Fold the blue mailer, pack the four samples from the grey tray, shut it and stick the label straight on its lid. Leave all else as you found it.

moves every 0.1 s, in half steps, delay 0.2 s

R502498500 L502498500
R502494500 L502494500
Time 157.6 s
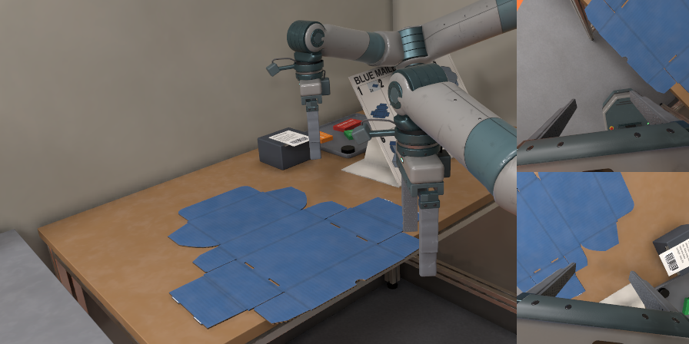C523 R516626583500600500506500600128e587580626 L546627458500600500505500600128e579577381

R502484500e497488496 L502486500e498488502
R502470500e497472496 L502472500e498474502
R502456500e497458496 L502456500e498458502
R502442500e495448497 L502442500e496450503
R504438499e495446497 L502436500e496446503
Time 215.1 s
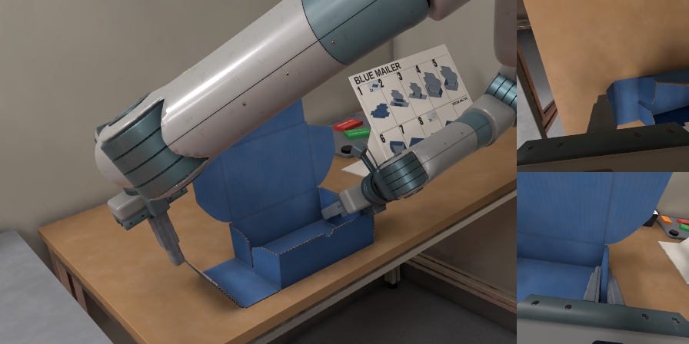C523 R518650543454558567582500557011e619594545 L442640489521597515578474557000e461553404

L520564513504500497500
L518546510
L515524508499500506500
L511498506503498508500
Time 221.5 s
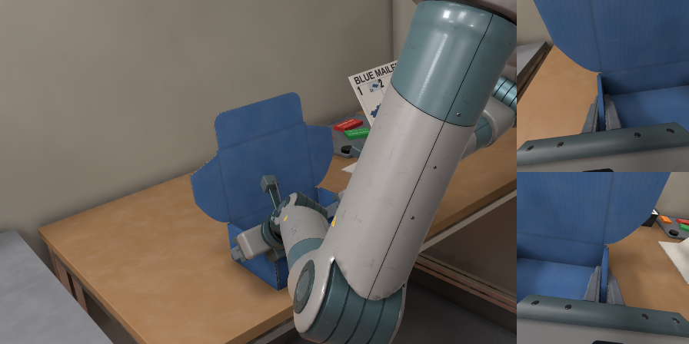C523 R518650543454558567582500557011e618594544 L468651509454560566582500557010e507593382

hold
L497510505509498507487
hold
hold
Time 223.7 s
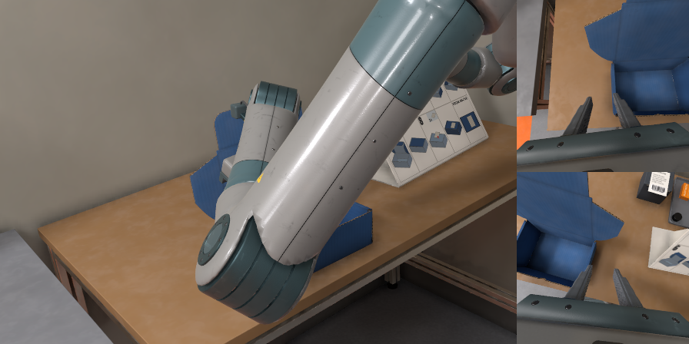C523 R542613538478595522569499573050e623575572 L476622479474592529574499568050e484576375

R547464503e513434551 L520454360479480481500
L522454359484482484500
L521456368486486488500
L517468407491492491500
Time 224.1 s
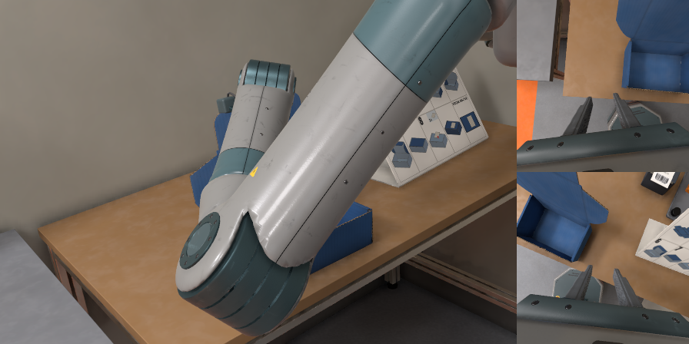C523 R555603539486598511560500580050e627560584 L479614456482597516564499577050e483568361

L511484450
hold
hold
hold
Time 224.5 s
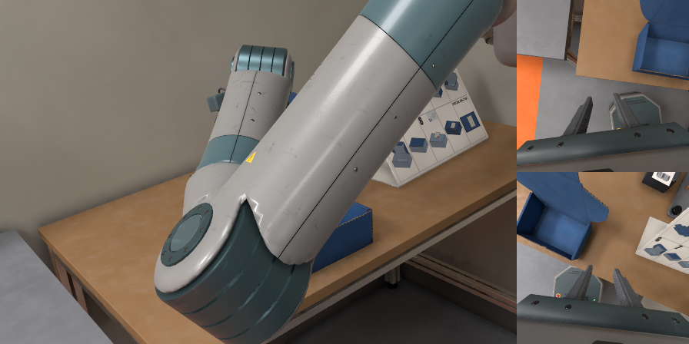C523 R556602539486598511561500580050e627560584 L481609442485598511560500580050e482562352

hold
hold
R504498497 L503498495
R504498499 L503498495
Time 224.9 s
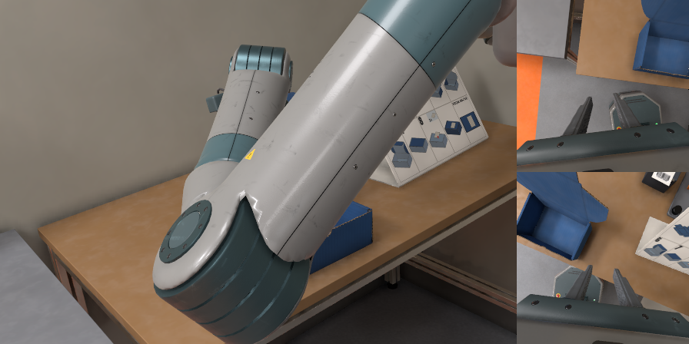C523 R555603539487599511561500580050e627560584 L481609441486598510560500580050e482562352

R504498499
hold
hold
hold
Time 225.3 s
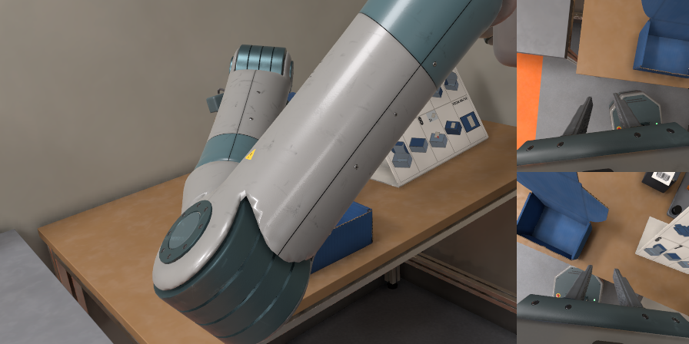C523 R556602539487599511561500580050e627560584 L481609441486598510560500580050e482561352

R502488500e500490500 L502488500e496488503
R502474500e500474500 L502472500e496472503
R502458500e500458500 L502456500e496458503
R502454498e500454500 L504454497e500456502
R502464498e500464500 L504464497e500464502
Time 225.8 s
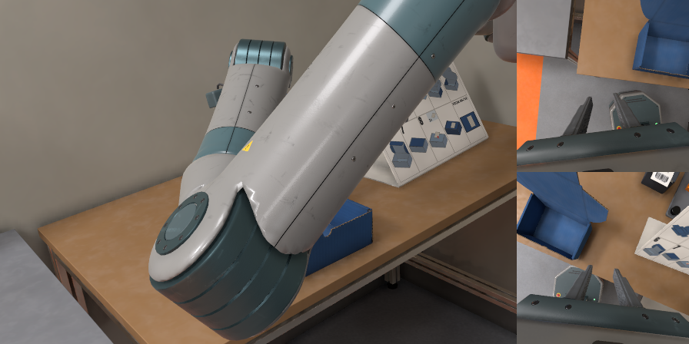C523 R556600539487599511561500580050e627558584 L481606441486598510560500580050e482560352

hold
R502494500
hold
hold
